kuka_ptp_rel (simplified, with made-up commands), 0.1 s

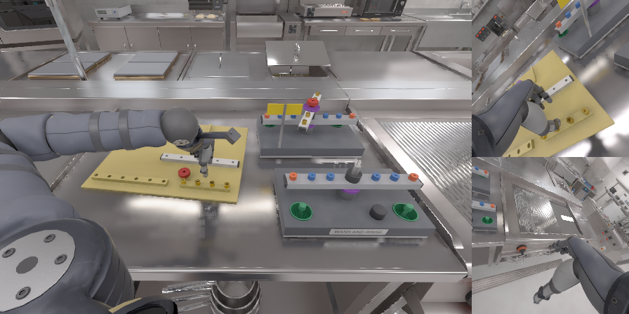R joints 126 69 -81 108 -88 98 -140, 458 -329 350, 0 0 -100, 100 0 0, 96, tips 15 -12 123, 21 106 124, 4 106 125, -13 107 122, -28 104 102. L joints 87 94 -91 130 52 -76 75, 424 435 69, 0 0 -100, -83 -55 0, 24, tips 15 -20 125, 15 -73 126, 7 -43 73, -10 -40 63, -22 -41 57. Torso joints 677. Base. Head 41 39. Camera 114 56 499, 58 51 -64, 66 -75 0

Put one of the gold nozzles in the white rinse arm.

L: PTP_REL {A1 -0.51, A2 -0.33, A3 -0.26, A4 1.07, A5 -0.66, A6 -0.32, A7 1.32}
L: GRIP(23.4)
L: SET_ring({ring_x 0.0, ring_y 0.1, ring_z 1.1})
